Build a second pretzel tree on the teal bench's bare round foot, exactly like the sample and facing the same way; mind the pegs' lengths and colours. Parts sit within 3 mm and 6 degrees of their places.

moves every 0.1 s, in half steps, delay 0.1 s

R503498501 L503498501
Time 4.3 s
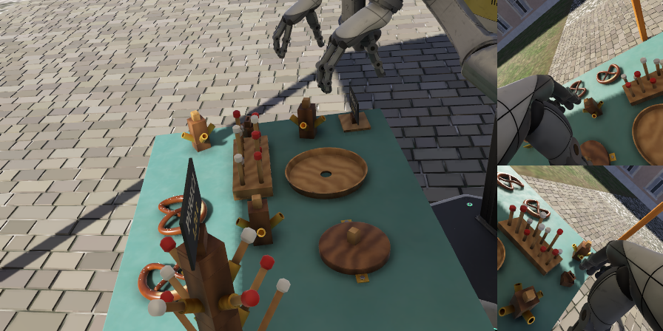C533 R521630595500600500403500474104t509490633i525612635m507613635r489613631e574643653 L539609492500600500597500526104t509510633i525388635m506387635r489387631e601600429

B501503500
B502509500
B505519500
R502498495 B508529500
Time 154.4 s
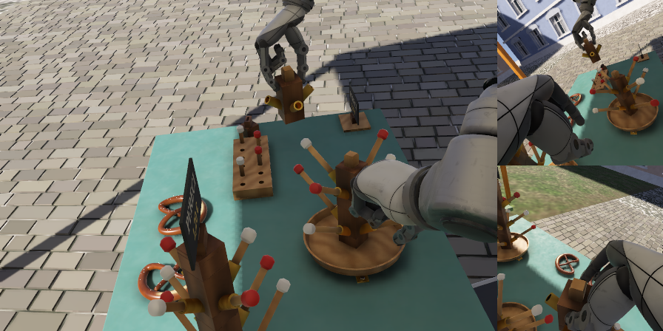C533 R507605486515594468405504470025t514521634i517575636m507548568r488547560e563536587 L532611379500596529550525417012t515469634i516429636m507453580r489456571e623561311

R563470411488462495500t501520496
R563474411487462495500t501520496
R565480410485462496500t501520496
R562494416485464496500t501520496
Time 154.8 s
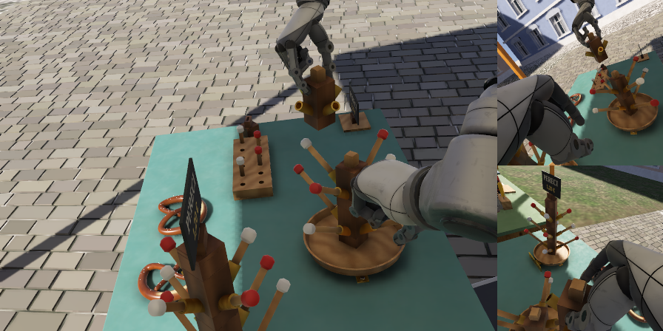C533 R520600468526590467417504445025t514521634i517575636m507548568r488547560e557537581 L532611378500596529550525417012t515469634i516429636m507453580r489456571e623561311

R555514426487468495500t501520496e454532460
R541530442488476497500t501520496
R524536468492488497500t501520496
R510530488t501520496
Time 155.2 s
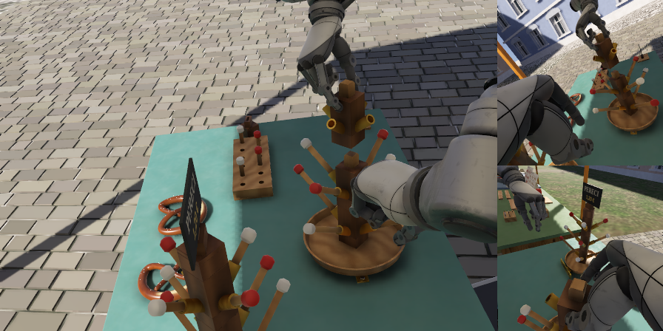C533 R530603455534588466429501430025t514521634i517575636m507548568r488547560e548542574 L532611378500596529550525417012t515469634i516429636m507453580r489456571e623561311

R504514500497498499500t501520496
Rt501520496
Rt500520496
Rt500520496
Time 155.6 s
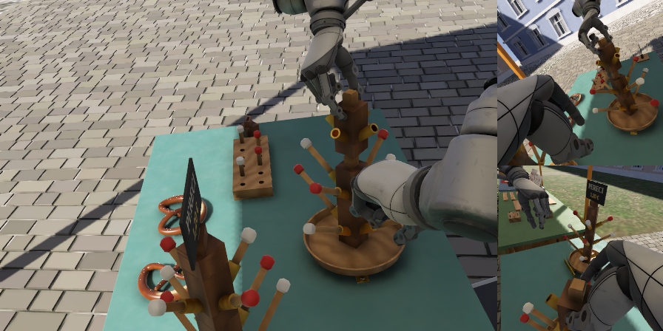C533 R531607454536586465430500428025t514521634i517575636m507548568r488547560e547545573 L532611379500596529550525417012t515469634i516429636m507453580r489456571e623561311

Rt500520496
Rt500520496
R502498499t500520496
R504498498t500521496
Rt500521496
Rt500521496
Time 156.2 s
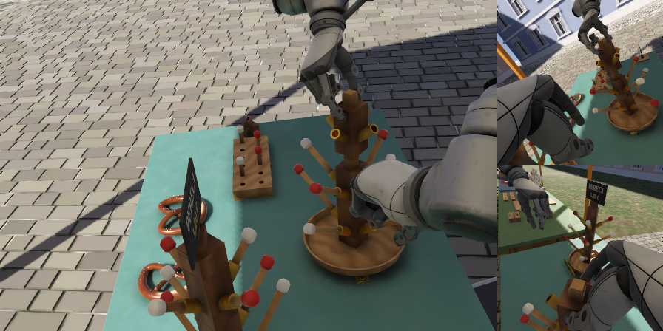C533 R531607453536586465430500428025t514521634i517575635m507548568r488547560e546545572 L532611378500596530550525417012t515469634i516429636m507453580r489456571e623561311

Rt500520496
Rt500520496
R501500502500502500500t500520496
R500502500t500521496
R500504500501502502500t500521495
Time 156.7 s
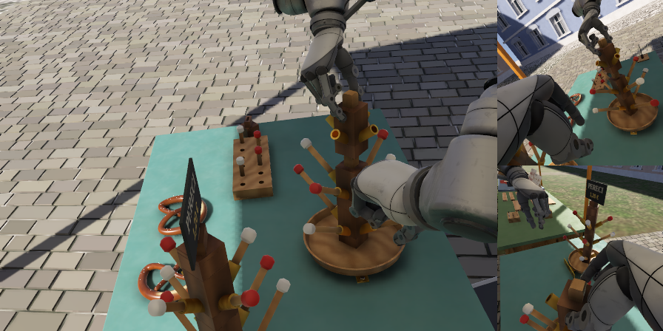C533 R531607453536586465430500429025t514521634i517575636m507548568r488547560e546545572 L532611378500596530550525417012t515469634i516429636m507453580r489456571e623561311

R503506501t500520495
R503508501t500520496
R503510501t500520496
R503510501t500520496
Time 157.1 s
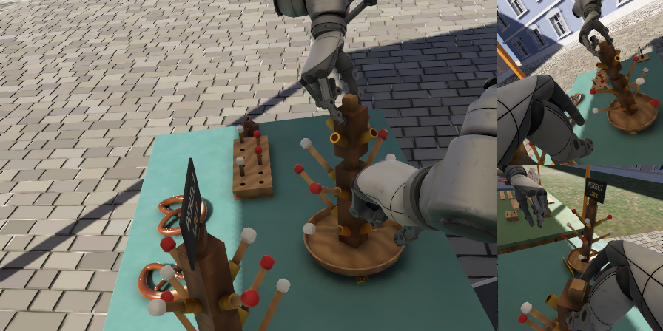C533 R531609453535587465429500429025t514521634i517575636m507548568r488547560e546545572 L532611378500596530550525417012t515469634i516429636m507453580r489456571e623561311

R503510501t500520496
R503510501t500520496
R503510501t500520496
Rt500520496
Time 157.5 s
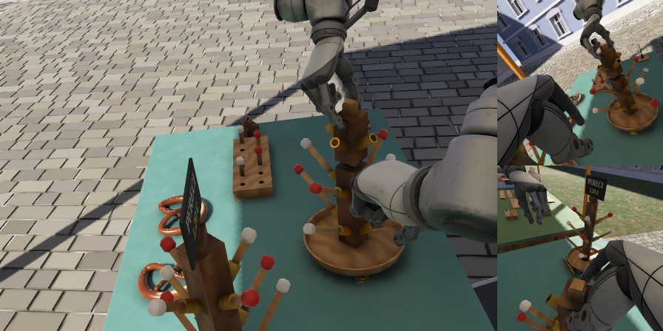C533 R531611453535587465429500429025t514521634i517575636m507548568r488547560e545546572 L532611378500596530550525417012t515469634i516429636m507453580r489456571e623561311

Rt500520496
Rt500520496
Rt500520496
Rt500520496
R503504501t500520496
R503514501t500520496
R503516501t500520496
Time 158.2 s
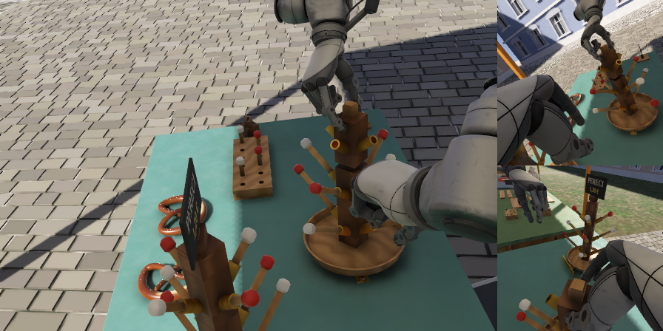C533 R531612453535587465429500429025t514521634i517575636m507548568r488547560e545547571 L532611378500596530550525417012t515469634i516429636m507453580r489456571e623561311

R501512502t500518496i503482495
Rt500508499i501492498
R503502501t500499500i499500500
Ri499501500
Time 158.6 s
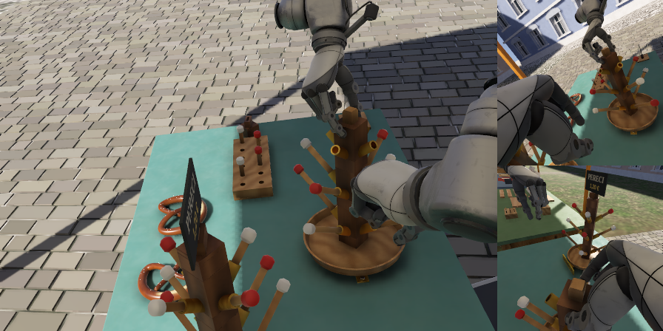C533 R531615453535587465429500429025t514521634i517575636m507548568r488547560e545548571 L532611378500596530550525417012t515469634i516429636m507453580r489456571e623561311

hold
Rt500499500i500501500
Rt500499500i501502500
Rt499495500i500507500m500499502r500499502
